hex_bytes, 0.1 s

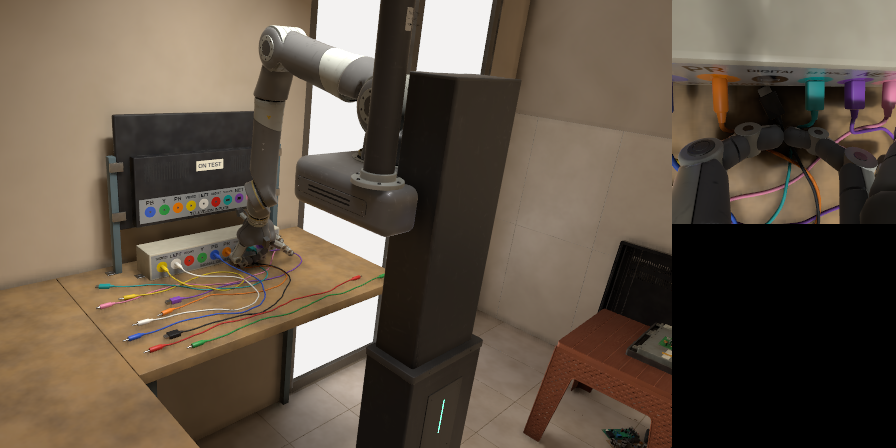R -208 664 1487, -13 92 38, 77 -15 62, 0, tips 0 -13 158, 30 124 157, 0 9 160, -30 124 157. Base. Camera 675, 3 33 94, 100 -8 0

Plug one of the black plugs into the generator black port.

8018057D8800800800FFF8008008008008008008007F3802800800800800800800
